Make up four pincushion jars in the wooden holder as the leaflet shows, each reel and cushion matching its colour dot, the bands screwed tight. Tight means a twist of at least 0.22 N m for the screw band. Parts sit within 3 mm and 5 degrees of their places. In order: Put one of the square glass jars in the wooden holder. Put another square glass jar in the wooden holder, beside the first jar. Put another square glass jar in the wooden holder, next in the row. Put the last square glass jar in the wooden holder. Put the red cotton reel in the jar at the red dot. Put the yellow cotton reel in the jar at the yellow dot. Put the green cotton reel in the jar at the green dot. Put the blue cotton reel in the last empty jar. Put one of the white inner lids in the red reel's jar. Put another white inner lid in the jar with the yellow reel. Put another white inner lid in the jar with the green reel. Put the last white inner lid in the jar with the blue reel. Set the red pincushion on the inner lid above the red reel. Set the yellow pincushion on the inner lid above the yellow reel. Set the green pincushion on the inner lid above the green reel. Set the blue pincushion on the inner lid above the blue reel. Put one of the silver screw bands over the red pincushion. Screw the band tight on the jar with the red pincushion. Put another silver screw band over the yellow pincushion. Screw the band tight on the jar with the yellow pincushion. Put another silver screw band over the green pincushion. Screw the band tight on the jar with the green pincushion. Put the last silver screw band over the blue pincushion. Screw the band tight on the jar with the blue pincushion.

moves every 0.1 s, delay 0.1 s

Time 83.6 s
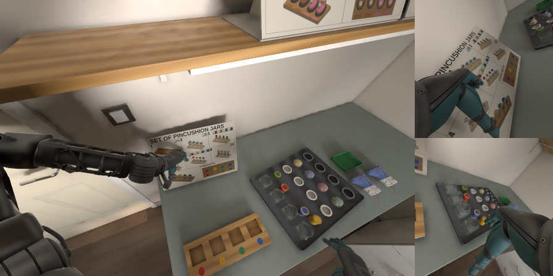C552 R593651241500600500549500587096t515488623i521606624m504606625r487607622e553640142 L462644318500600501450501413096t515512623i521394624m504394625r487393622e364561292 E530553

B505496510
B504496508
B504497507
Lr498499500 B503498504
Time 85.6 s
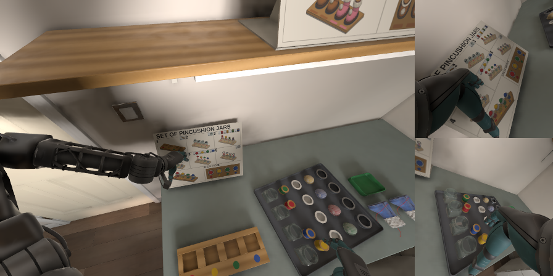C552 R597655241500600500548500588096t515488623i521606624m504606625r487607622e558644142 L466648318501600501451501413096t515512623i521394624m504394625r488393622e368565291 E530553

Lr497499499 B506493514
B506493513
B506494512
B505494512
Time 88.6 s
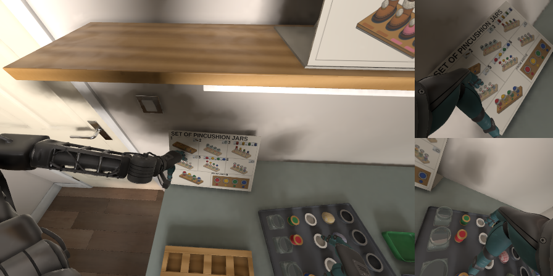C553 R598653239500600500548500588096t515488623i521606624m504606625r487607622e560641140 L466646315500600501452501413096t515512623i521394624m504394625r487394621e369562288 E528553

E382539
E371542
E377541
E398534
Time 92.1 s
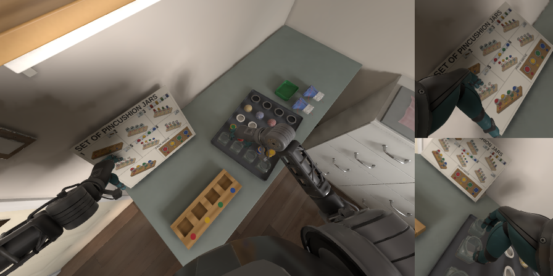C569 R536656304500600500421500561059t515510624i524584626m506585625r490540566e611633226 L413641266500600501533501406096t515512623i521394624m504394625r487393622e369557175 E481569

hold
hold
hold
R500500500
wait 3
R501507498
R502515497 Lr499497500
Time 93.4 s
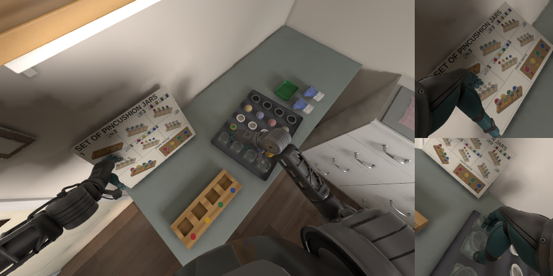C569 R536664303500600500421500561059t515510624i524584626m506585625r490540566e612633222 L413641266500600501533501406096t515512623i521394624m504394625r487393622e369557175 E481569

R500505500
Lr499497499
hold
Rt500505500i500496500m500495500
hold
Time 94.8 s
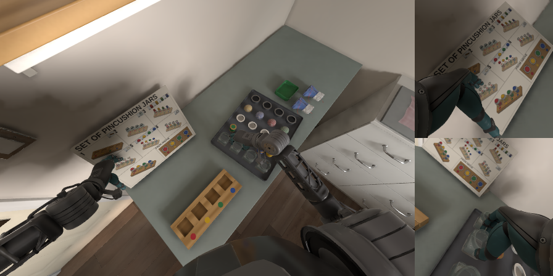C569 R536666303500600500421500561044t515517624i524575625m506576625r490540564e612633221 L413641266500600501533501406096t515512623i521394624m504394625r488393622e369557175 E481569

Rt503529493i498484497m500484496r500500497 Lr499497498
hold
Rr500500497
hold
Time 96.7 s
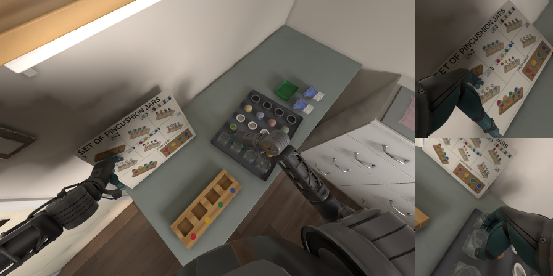C569 R536666303500600500421500561042t515518624i524574626m506575626r490543556e612633221 L413641266500600500533500406096t515512623i523394624m505396626r489449605e369557175 E481569

Lr501504475
Lm501497500
Lr500499496
L504498503500499500500t500489501i500515501m500511499
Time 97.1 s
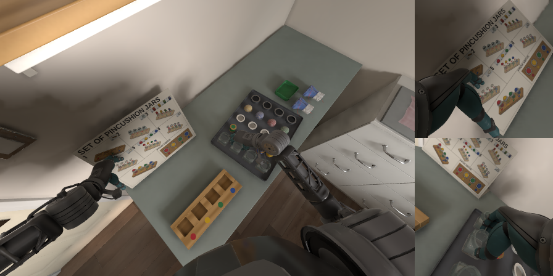C569 R537666303500600500421500561042t515518624i524574626m506575626r490543556e612633221 L413641266500600501533501406096t515512623i524395624m506396626r490460568e369557175 E481569

L510495509500497500500t500488501m500510499
R500500501 L516493514499496500500t500487501i500512500m500511500
L518490516499496500500t500488500i500511500m500512500
L518488516500496500500t500487500i500512500m500512500
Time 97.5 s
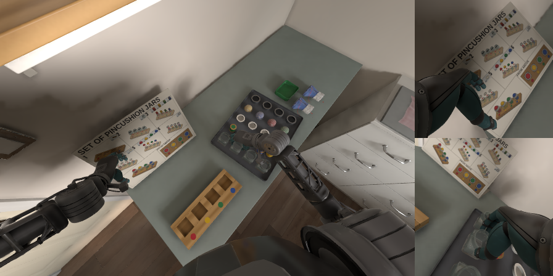C569 R536666303500600500421500561042t515518624i524575626m506575626r490543556e612633221 L418639270500600500537500407074t515498624i524411625m506407625r490459567e369549186 E481569

L516486516501496500500t500488500i500512500m500512500
L515485516500496499500t500489500i500512500m500512500
L513483516500495499500t500490500i500505500m500512500
L511483517500495500500t500491500i500506500m500505500
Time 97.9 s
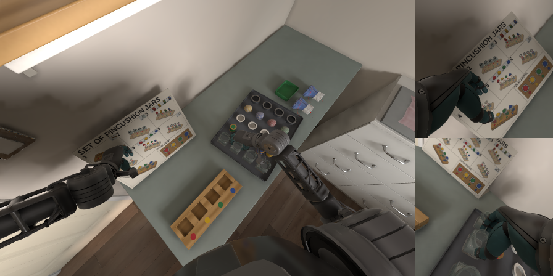C569 R537666303500600500421500561042t515518624i524575626m506575626r490543556e612633221 L424632276500600500543500410043t515483625i524427626m506424625r490459567e373541201 E481569

L510482517500495500500t500497500m500505500
L509482517500496500500t500497500
L507481517500496500500t500498499i500502499r500500499
L506481518500495500500t501491498i499505499m500504499r500500497
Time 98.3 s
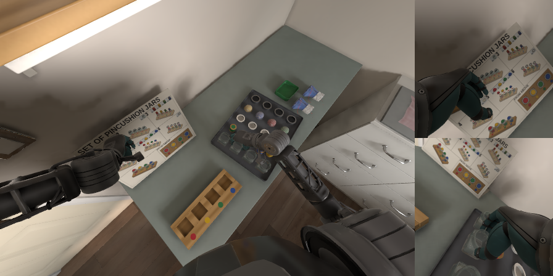C569 R537666303500600500421500561042t515518624i524575626m506575626r490543556e612633221 L428625284500600500550500413031t515477625i524431626m506430625r490459567e378534209 E481569

L505481518500495500500t500498500i500501500m500501500r500501500
L503481518500496500500t500495499i500502500m500503499r500500499
L501482519500496500500t499503501i500497501m500498501r500500501
R501499502 L501500502500500500500 B500500500
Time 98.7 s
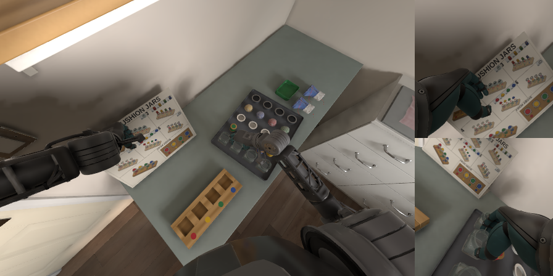C569 R536666302500600500421500561042t515518624i524574626m506575626r490543556e612633221 L429617291500600499556499417023t515472623i524434625m506433625r490460565e382529214 E481569

Li500498500 B500500500
L501503500499500500500
hold
hold
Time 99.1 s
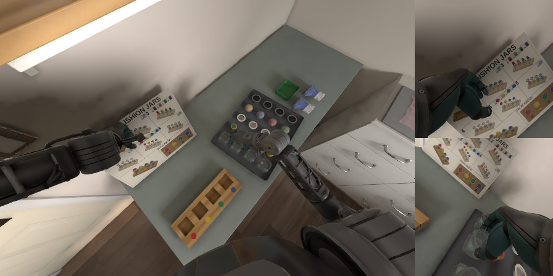C569 R536666303500600500421500561042t515518624i524575626m506575626r490543556e612633221 L429618290500600499556499417028t515475624i524431625m506431626r490460566e382529215 E481569

L501500502500500500500
Rt504530492 L502500502e496507500
Le492513499
Le492516499
L498500499
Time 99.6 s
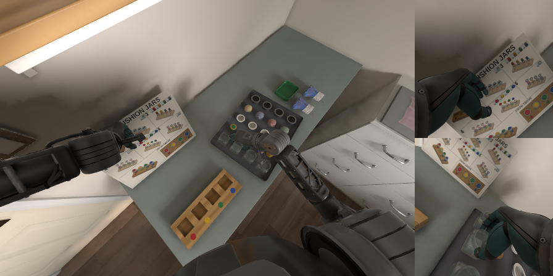C569 R537666303500600500421500561042t517517625i524575626m506575626r490543556e612633221 L430618291500600499556499417029t515475624i524431625m506431626r490460566e381532214 E481569

hold
hold
R500500500 L501500500
L500500500
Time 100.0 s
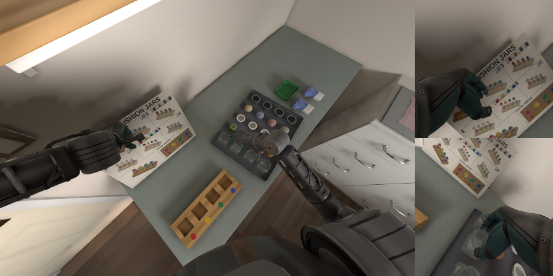C569 R537666303500600500421500561042t517517625i524575626m506575626r490543556e612633221 L429618291500600499556499417029t515475624i524431625m506431626r490460566e379534214 E481569

Le497506499
Le493516499
Le491522498
Rt501530492 Le492521498
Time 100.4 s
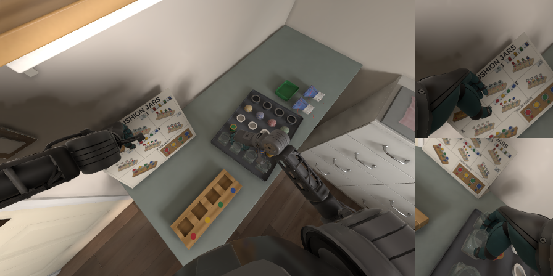C569 R537666303500600500421500561042t517517625i524575626m506575626r490543556e612633221 L429618291500600499555499417029t515475624i524431625m506431626r490460566e378538214 E481569

Le493520498
Le495515499
L499501499
hold
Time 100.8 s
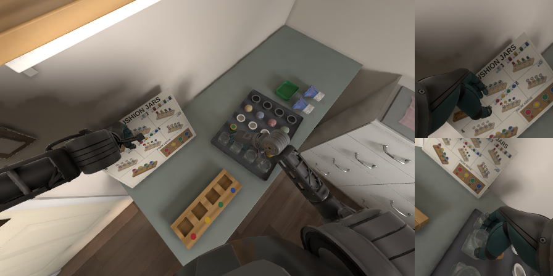C569 R537666303500600500421500561042t516517625i524575626m506575626r490543556e612633221 L429617291500600499555499417029t515475624i524431625m506431626r490460566e375546213 E481569

L500500500
hold
hold
L501510495e501499501
L502521489501500500500e501498501
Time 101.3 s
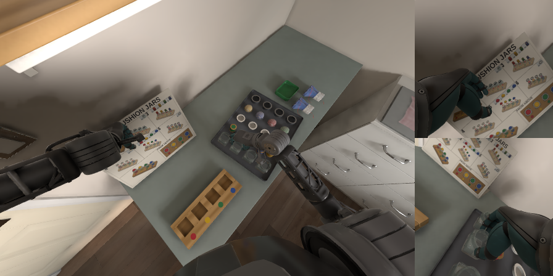C569 R537666303500600500421500561042t516518625i524575626m506575626r490543556e612633221 L429618291500600499555499417029t515475624i524431625m506431626r490460566e375546213 E481569

L501528484e502495501
L498531481e503493501
L495532480500499501500e503492502
L494532479e504493504
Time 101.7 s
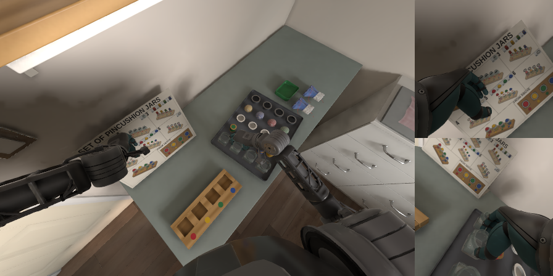C569 R537666303500600500421500561042t516518625i524575626m506575626r490543556e612633221 L429629284500600500555500417029t515475624i524431625m506431626r490460566e375544213 E481569

L492530478e503493502
L489529477e502493501
L486528477e500498498
L485526476500499500500e494507490
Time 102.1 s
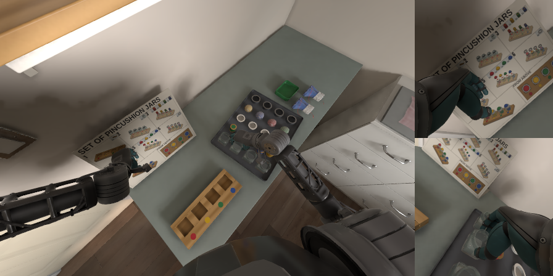C569 R537666303500600500421500561042t516518625i524575626m506575626r490543556e612633221 L426642275500600500556500417029t515475624i524431625m506431626r490460566e377541214 E481569

L483524475e488518479
L481523474e485522470
L478520474
L477518473
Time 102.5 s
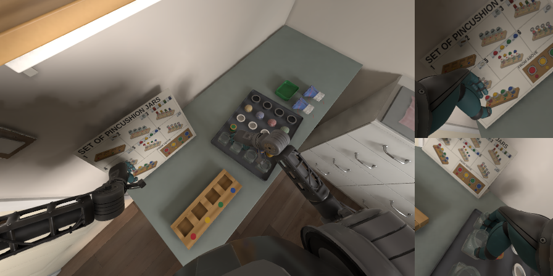C569 R537666303500600500421500561042t516518625i524575626m506575626r490543556e612633221 L418653264500600500557500418029t515475624i524431625m506431626r490460566e372547206 E481569

L476516473
L475515473500499501500e495511457
L475512473e499504460
L475510474e502492470
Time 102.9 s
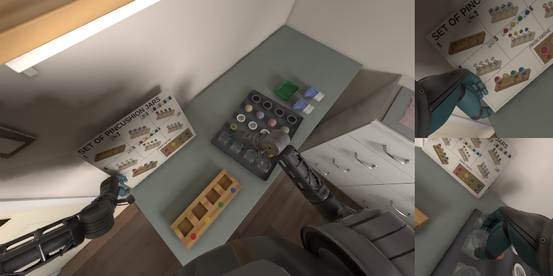C569 R537666303500600500421500561042t516518625i524575626m506575626r490543556e612633221 L408660252500600500557500418029t515475624i524431625m506431626r490460566e369553187 E481569

L475508473e505479486
L473507472e506471497
L472505472499499500500e507471501
L474504473e507475500
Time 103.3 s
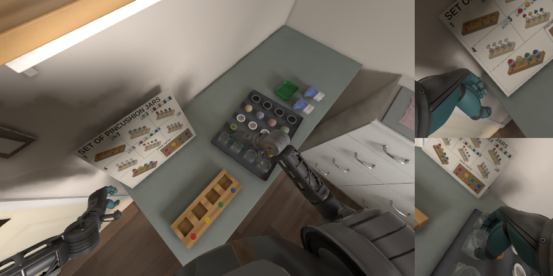C569 R537666303500600500421500561042t516518625i524575626m506575626r490543556e612633221 L397663241500600501558501418029t515475624i524431625m506431626r490460566e370546179 E481569

L478502478
L484500484
L491500491
hold
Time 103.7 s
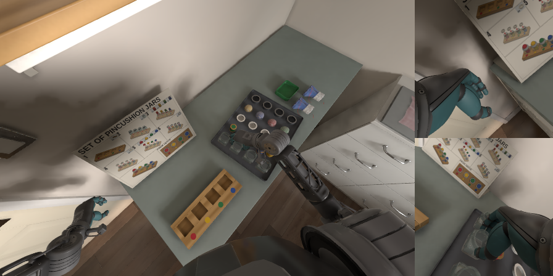C569 R537666303500600500421500561042t516518625i524575626m506575626r490543556e612633221 L388664232500600500558500419029t515475624i524431625m506431626r490460566e373537178 E481569

hold
hold
hold
hold
R500496500e500496500 L500496500e500496501
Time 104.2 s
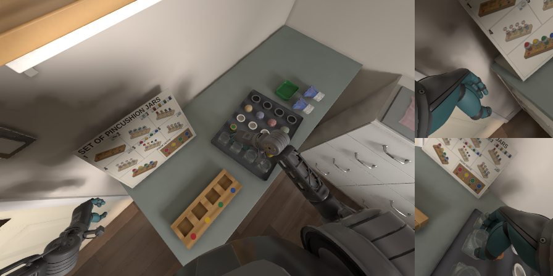C569 R537666303500600500421500561042t516518625i524575626m506575626r490543556e612633221 L387664231500600500559500419029t515475624i524431625m506431626r490460566e373537178 E481569

R500490500e500490500 L500490500e500490501
R500483500e500483500 L500484501e500484500
R500478500e500480500 L500478500e501478500
R500473500e501479502 L500473500e503472501
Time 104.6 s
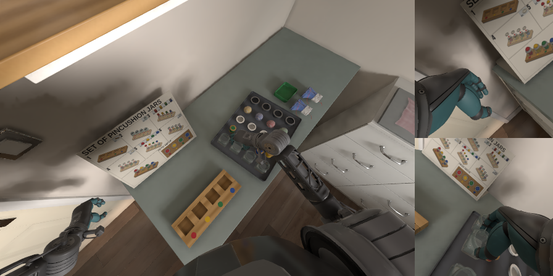C569 R536665303500600500422500562042t516518625i524575626m506575626r490543556e610634219 L385664233500600500557500418029t515475624i524431625m506431626r490460566e371537181 E481569

R500475501e501480502 L500475500e502474501
R500479501e500480500 L500480500e500479500
R500480500e500479499 L500481500e499481500
R500478499e500478500 L500479500e500479500
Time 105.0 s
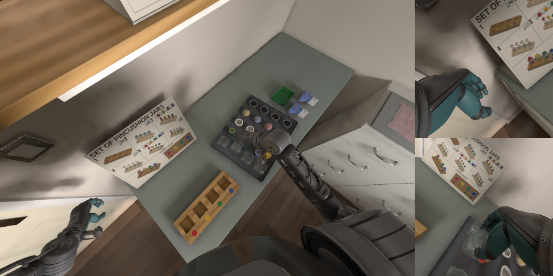C568 R539663305500600500421500561042t516518625i524575626m506575626r490543556e614632223 L389661232500600500559500419029t515475624i524431625m506431626r490460566e376534180 E481569

R500479500e500479500 L500479500e500479500
R500480500e500480500 L500480500e500480500
R499480500e500480500 L500480500e500480500
R500479500e500479500 L500479500e500479500
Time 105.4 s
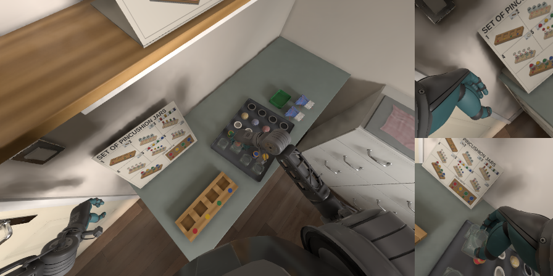C569 R539663305500600500421500561042t516518625i524575626m506575626r490543556e614632224 L389661232500600500559500419029t515475624i524431625m506431626r490460566e377534180 E481569

R500479500e500479500 L500479500e500480500
R500481500e500479499 L500482500e499482499
R500486500e499480498 L500486500e497488499
R500492500e499487498 L500492500e497494499
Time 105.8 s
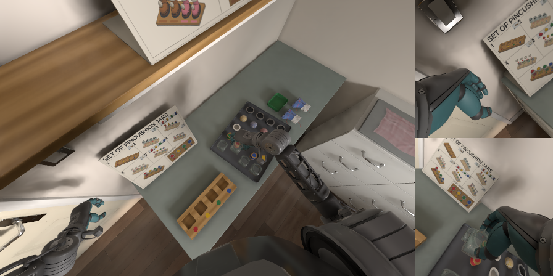C569 R536668303500600500420500561042t516518625i524575626m506575626r490543556e612637222 L387666230500600500559500419029t515475624i524431625m506431626r490460566e374539177 E481569

L500498500
hold
hold
hold
R499500499
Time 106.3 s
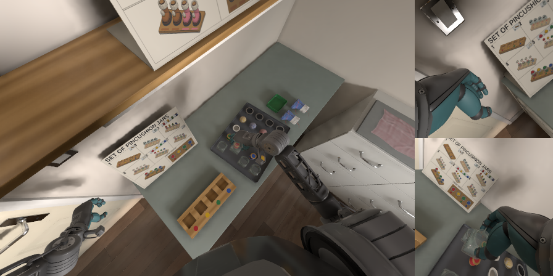C569 R542666303500600500421500562042t516518625i524575626m506575626r490543556e616633221 L392664233500600500558500418029t515475624i524431625m506431626r490460566e378537180 E481569

R493500490
R486499479
R478500468
R472500460
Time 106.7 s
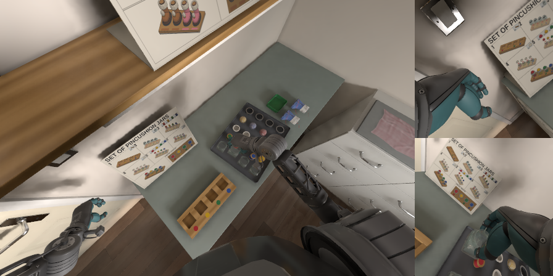C568 R538666297500600500421500562042t516518625i524575626m506575626r490543556e616633218 L392664233500600500558500418029t515475624i524431625m506431626r490460566e378537180 E481569

R469500456
R469500456500499501500
R471500459500493501500
R474499462500487500500e496500492
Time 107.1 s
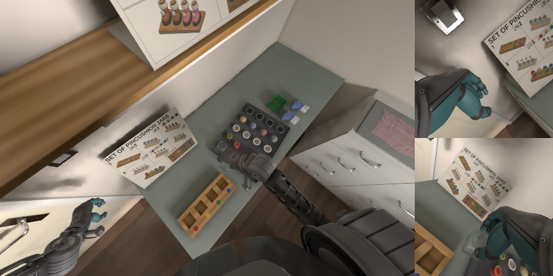C569 R525666279500600501420499561042t516518625i524575626m506575626r490543556e611633207 L392664233500600500558500418029t515475624i524431625m506431626r490460566e378537180 E481569

R476499465500484500500
R476500466499482500500
R477500467499481500500
R477500467499481500500
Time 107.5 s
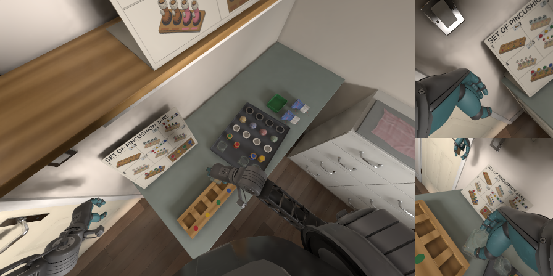C569 R514666264500600500408500539042t516518625i524575626m506575626r490543556e610634206 L392664233500600500558500418029t515475624i524431625m506431626r490460566e378537180 E481569

R477500466500481500500
R477500467500482500500t501530492i499486497m499485495
R477500467499482500500
R477500467499481500500
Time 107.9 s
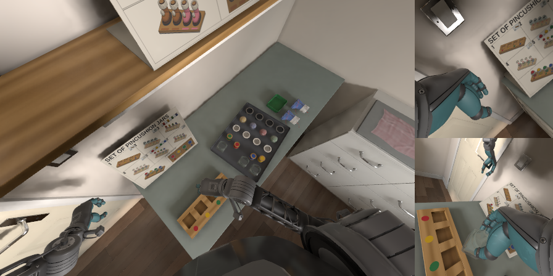C569 R504666249500600501401500512042t515518624i525575626m506575626r490543556e608636211 L392664233500600500558500418029t515475624i524431625m506431626r490460566e378537180 E481569

R477501467500481501500e483509507
R477501467499481501500e480509505
R477504466499481500500
R477507468500482500500
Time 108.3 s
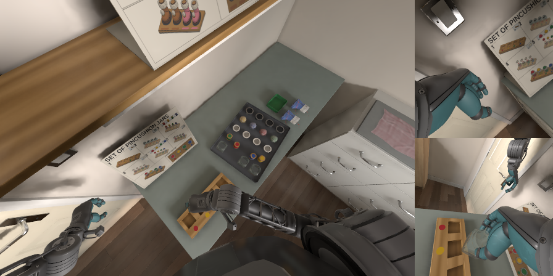C569 R493666234500600500401500483042t515518624i525574626m506575626r490543556e600640214 L392664233500600500558500418029t515475624i524431625m506431626r490460566e378537180 E481569

R478511469500482500500
R479515470499481500500
R481521473499481500500
R484527476499482500500
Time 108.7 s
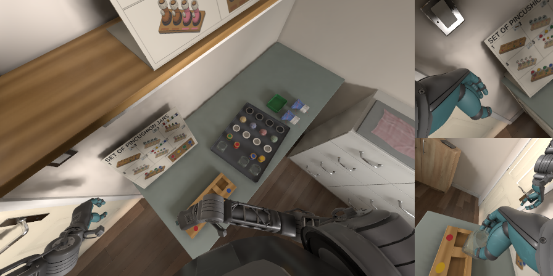C569 R484672221500600500410500456042t515518624i525574626m506575626r490543556e591644218 L392664233500600500558500418029t515475624i524431625m506431626r490460566e378537180 E481569

R488532482500482500500
R491534488500483501500
R495530495499486501500e491502509
R498522498499490500500e493501506
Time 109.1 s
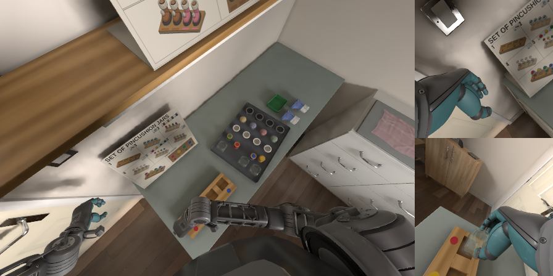C568 R479686214500600500425500434042t515518624i525574626m506575626r490543556e584645224 L392664233500600500558500418029t515475624i524431625m506431626r490460566e378537180 E481569

R500511499
hold
R501500500
Rt503530492i498486497
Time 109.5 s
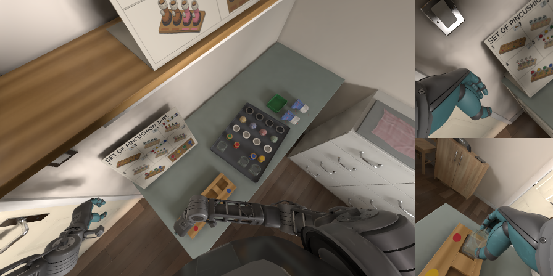C568 R479690213500600500429500429042t515518624i525574626m506575626r490543556e582646225 L392664233500600500558500418029t515475624i524431625m506431626r490460566e378537180 E481569

hold
hold
R500500500
R500502500500501500500
R500505500501503500500
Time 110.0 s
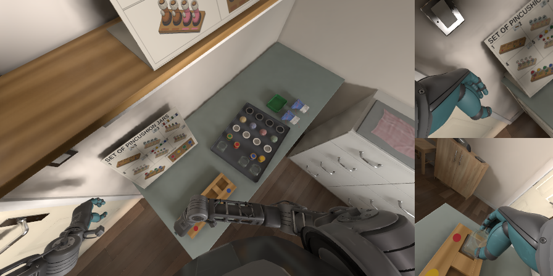C569 R478691214500600500429499430042t515518624i524574626m506575626r490543556e582646225 L392664233500600500558500418029t515475624i524431625m506431626r490460566e378537180 E481569

R500506500
R500505499500501500500
R500505500
R500505500
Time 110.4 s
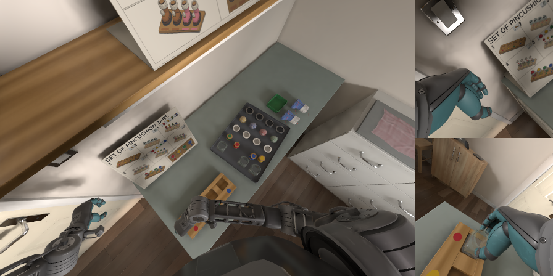C568 R478693213500600500427500432042t515518624i524574626m506575626r490543556e583646224 L392664233500600500558500418029t515475624i524431625m506431626r490460566e378537180 E481569

R500505500
R500505500
R500505500
R500505500
